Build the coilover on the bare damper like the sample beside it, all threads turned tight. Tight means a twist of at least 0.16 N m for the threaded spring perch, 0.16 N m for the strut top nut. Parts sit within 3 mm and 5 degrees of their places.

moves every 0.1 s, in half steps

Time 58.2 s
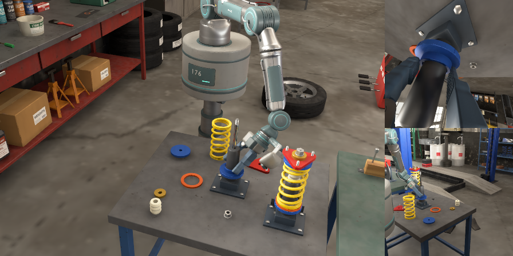C532 R543715526437573475538501408061e565589596

R487498503497542501513
R498496499497506501500
R512496495498466501500
R518492495498442499500
R521494502498432499500
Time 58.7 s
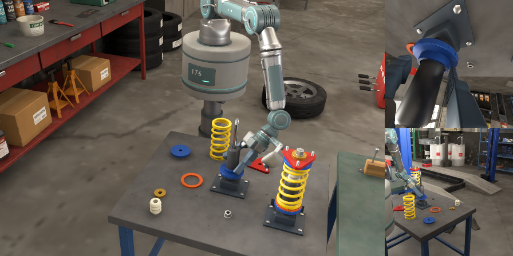C532 R545715525442573463554500416074e565589596

R520496509498428499500
R520498513500430500500
R518498513501432499500
R515498513502432499500
R514496515500432500500
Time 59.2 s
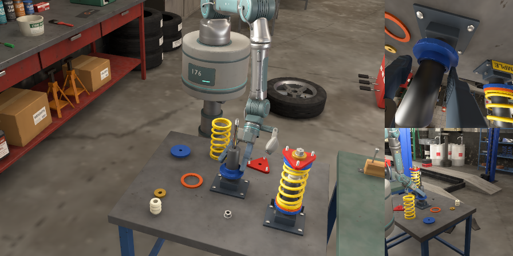C532 R550715528476573436594501466074e559577596

R512496519500432500500
R512496520499430498500
R509496519500428498500
R504496520498426498500
R502496522498424498500
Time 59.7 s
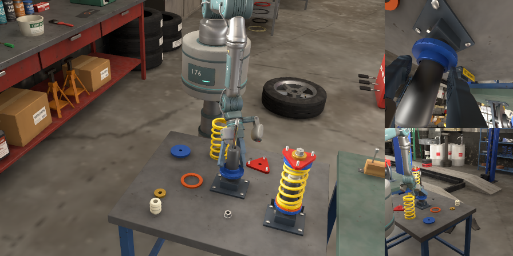C532 R553715534521573435595500531074e540574593

R500496523499426498500
R496494520499434497500
R493496512498448499478
R492498501500472500500
R492500493500492500500
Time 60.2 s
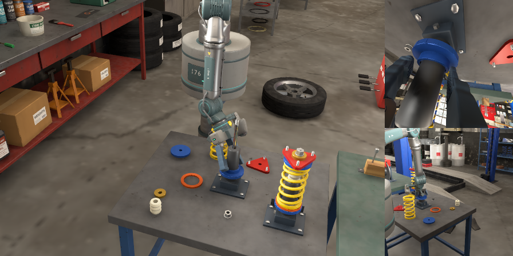C532 R551715537547573451572500569063e523575592

hold
R499498501
hold
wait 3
R501498499499516499500
R503498491499534499500
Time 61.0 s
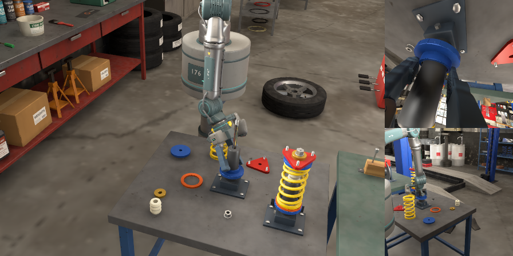C532 R551715537547573450573500568061e523576592

R503498487500554500500
R501498481500568500500
R499498481500574500500
R495498481500576500500
R492498482500576500500
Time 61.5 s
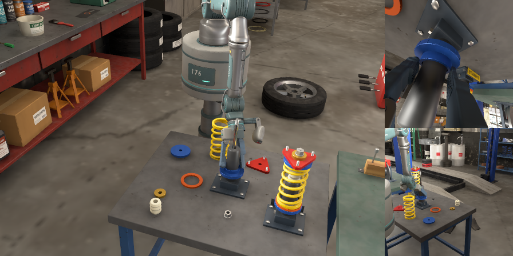C532 R551715532506573432600500509061e545575593

R489498485498572500500
R487498487498568500500
R486498488498568500500
R484498490498566501500
R483498492498566501500
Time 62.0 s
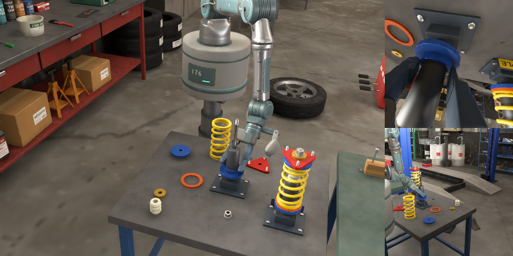C532 R548715527463573443584501446061e561579596

R481498493498566501500
R479496497496568501500
R479498499496572502500
R482498502497562500500
R489498504497542501513
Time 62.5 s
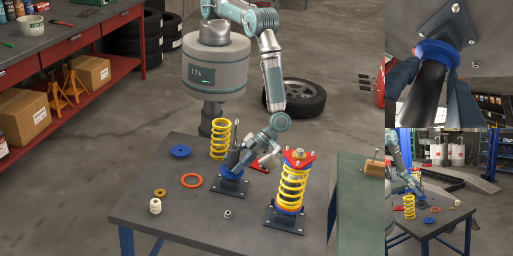C532 R543715526436573478534501406061e565592596

R500498500497506501500
R512496495498468499500
R518492495498442499500
R521494502498432499500
R520496509498428499500
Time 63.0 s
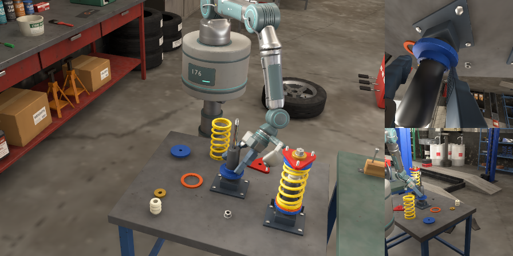C532 R546715525445573459559500420074e565586597

R519498512500430500500
R517498514501432499500
R517498515500432500500
R515496517500432500500
R514496518500430500500
